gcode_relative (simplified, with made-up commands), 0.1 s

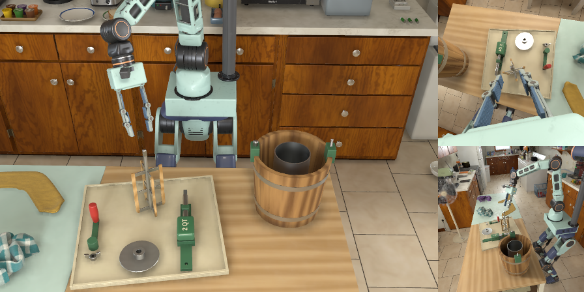R 486 -126 307, 37 20 -91, 48 -88 0, 45. Base. Camera 1650 133 1117, -80 -2 -60, -2 100 0

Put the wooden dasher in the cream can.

G91 G1 X5.0 Y0.5 Z-9.1
